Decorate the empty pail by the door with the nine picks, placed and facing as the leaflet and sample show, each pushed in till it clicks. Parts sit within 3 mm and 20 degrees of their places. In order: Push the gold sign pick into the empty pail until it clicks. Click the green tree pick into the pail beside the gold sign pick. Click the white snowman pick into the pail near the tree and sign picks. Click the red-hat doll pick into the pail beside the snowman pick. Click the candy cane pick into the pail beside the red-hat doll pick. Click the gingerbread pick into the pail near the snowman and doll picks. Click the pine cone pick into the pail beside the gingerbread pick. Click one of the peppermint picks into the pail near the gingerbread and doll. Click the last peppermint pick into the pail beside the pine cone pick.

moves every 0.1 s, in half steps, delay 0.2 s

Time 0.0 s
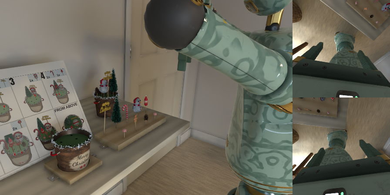C519 R548530486500600501527499596110e570498550 L527531415499600500528500596110e510499348

hold
L502500500
L502500502502500498500
R502498500 L505502505503498495500e500502498
L508504511507496493500e501502496
L510506515508494489500e503502490
L513506520512492484500e503504490
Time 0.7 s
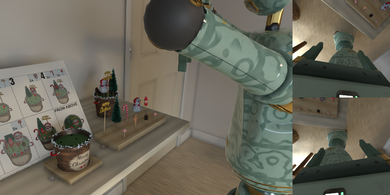C519 R548530486500600501527499596110e570498550 L527531416502600502527498596110e510499348

L518506526515488482500e502506488
L525504531519486477500e502508488
L530500536520482471500e504506485
L530496542523476464500e504510485
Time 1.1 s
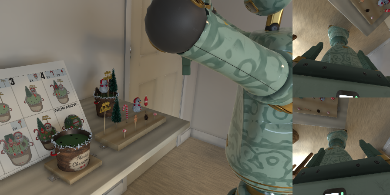C519 R548530486500600501528499596110e570498550 L531533421514598512519485597110e511500346

R500500500 L531486548524470458500e503514479
L532476554527464452500e503516481
L527464561526458446500e503516479
L518450564527454437500e507512477
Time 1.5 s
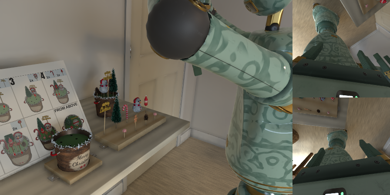C519 R548530486500600501528499596110e570498550 L537531431536587533493467594110e511502343

L501440564526448431500e509512476
L483430563523442426500e508516473
L460426560523438420500e508518473
L433426554522434416500e509518476
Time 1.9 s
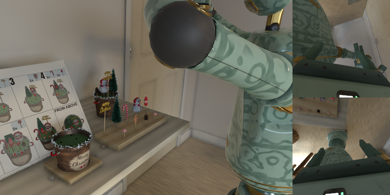C519 R548530486500600501528499596110e570498550 L539520445552556564444466576110e512504339

L407430544519432412500e510516474
L383442529517430411500e511516476
L365458514517430411500e511516476
L352480496517430411500
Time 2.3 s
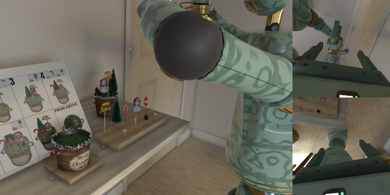C519 R548530486500600501528499596110e570498550 L523505456535515592407508535110e514507334

L345504478515430411500
L347526462514432415500
L355544447513434421500
L367558435511436426500
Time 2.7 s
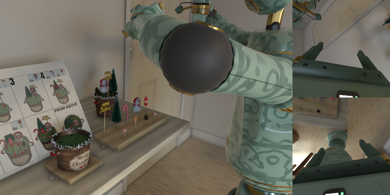C519 R548530486500600501528499596110e570498550 L491503454487496599426566493110e516510330

L386570426510438432500e510516482
L405576421509442440500e510518482
L424578422506446447500e508512487
L443572426503452453500e507506491
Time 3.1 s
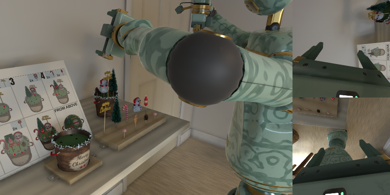C519 R548530486500600501528499596110e570498550 L464517439444507582479595477110e518513326

L460568431502458459500e507508491
L471558440501466467500e505504495
L479550451500472476500e504502497
L487534464501478482500
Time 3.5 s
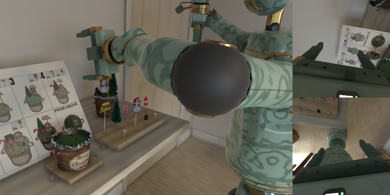C519 R548530486500600501527499596110e570498550 L453530425426525563515597479110e520515323

L495522477500486488500
L499510490
hold
hold
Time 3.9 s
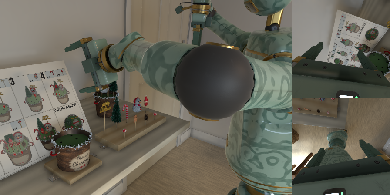C519 R548530486500600501528499596110e570498550 L449539417421536550532593484110e521516322

hold
L502498500
hold
L502496500
L502496500
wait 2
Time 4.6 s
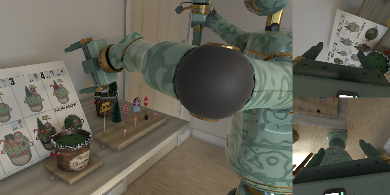C519 R548530486500600501528499596110e570498550 L449539417421536550532593484110e521516322

R505500503500502500500 L507510509495502491460
R509500507 L511520521487502480460
R512498512500504500500 L515524530482504474460
R512498514500504500500 L517530532480504471460
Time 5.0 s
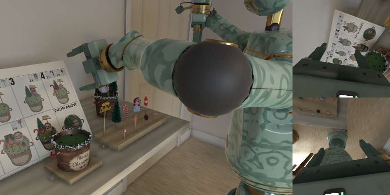C519 R549530486500600501528499596110e570498551 L450540418424541550537591481074e520515323

R514500514500504500500 L519530532479504469473
R516500516500506500500 L519530532479504469500
R519500519500506500500 L521530531479506469500
R519500521500506500500 L521528531481506468500
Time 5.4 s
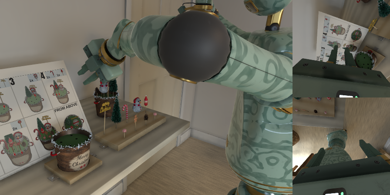C519 R551530489500600500531499595110e573499553 L453547425437564543555577467022e516507332

R519498519500508500500 L520528529481504470500
R521498519500508500500 L520528529480504471500
R521500521500508500500 L520528529479504469500
R519500521500506500500 L520528529479504469500
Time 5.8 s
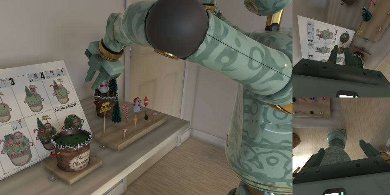C519 R555530493500600500537500593110e578500556 L458553431455582534568557454022e511501344

R517498518500506500500 L520528529479506469500e482492573
R514498514500506500500 L520526529479506469500
R514500512 L520528529481504470500
R512500512502504500500 L520530527481504470500
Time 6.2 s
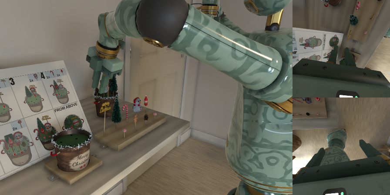C519 R559530497500600500541500591110e584502559 L461559437474594523576534445022e507499359

R510498511 L517532522484504476500
R507498507500502500500 L513530518487502484500
R507500503 L507518509493500491500
hold
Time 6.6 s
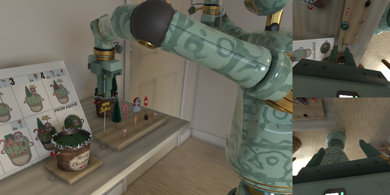C519 R561530500500600501543499590110e588502561 L466566443497600508579508440022e504502375

hold
hold
hold
hold
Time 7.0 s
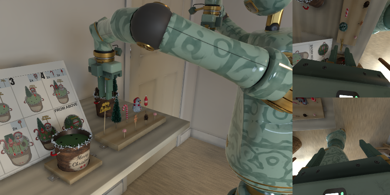C519 R562530500500600501544499590110e589503561 L466568444499600506580504440022e503504379

L500500500
hold
L500500500
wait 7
L500516498498502498500
L497532496
L498540498498500498500
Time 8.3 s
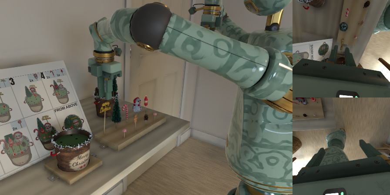C519 R562530501500600501544499590110e589503561 L466568444499600506580505440022e503504379

L500538500498500498500
L500534500
L500528500
L500518500e501500504
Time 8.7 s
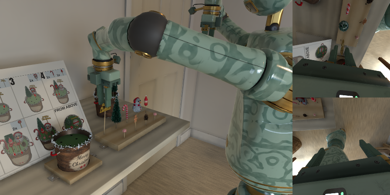C519 R562530501500600501544499590110e589503561 L465575444500600505579502439022e502508380

L502506500e501496504
hold
hold
L502498500500500500478
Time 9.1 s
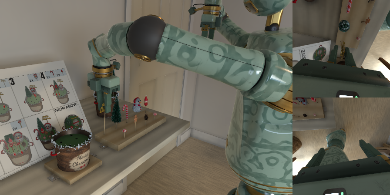C519 R562530501500600501544499590110e588503561 L465580444501600504579502439022e501510381

hold
hold
hold
L500496500
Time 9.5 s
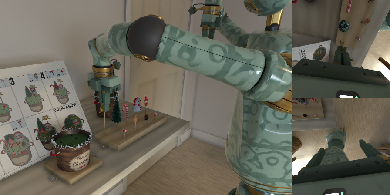C519 R562530501500600501544499590110e588503561 L465580444501600504579502439004e501510381

L502478500
L502458498
L497444490
L489438479
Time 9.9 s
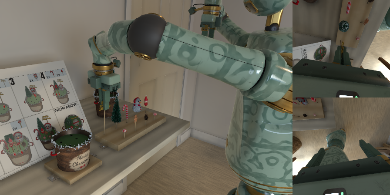C519 R562530501500600501544499590110e588503561 L465577444501600504579502439004e501509381

L474440457500498498500
L460446437e501496465
L455448428502498498500
L455450426502498498500
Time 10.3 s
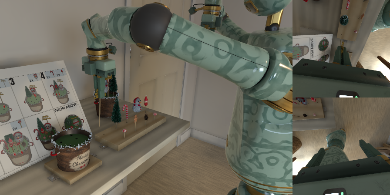C519 R562530501500600501544499590110e589503561 L461564437501600504579502439004e503504377

L453450426
L453454428500498498500e498508486
L458478435e492524489
Re498502498 L466508444500498498500e492530489
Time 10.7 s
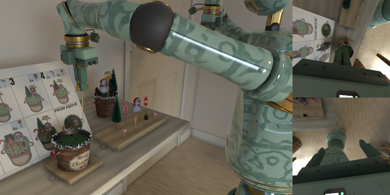C519 R562530501500600501544499590110e589503561 L451553421503600506580501440004e503504370

L479532467
L492536487
L502526498
hold
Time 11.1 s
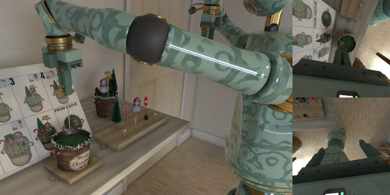C519 R562530500500600501544499590110e588503561 L445556412505600506581499441004e502509368

hold
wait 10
L506500499
L508502501
L506502499
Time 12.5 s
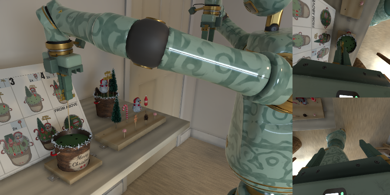C519 R562530501500600501544499590110e588503561 L445558412504600506581500441004e501511367

L502504500
L500510500
L502518500
L502524500
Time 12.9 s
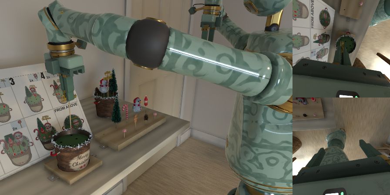C519 R562530501500600501544499590110e588503561 L446558412504600506581500441004e501511366

L500526498
L502516500
L502504500
hold
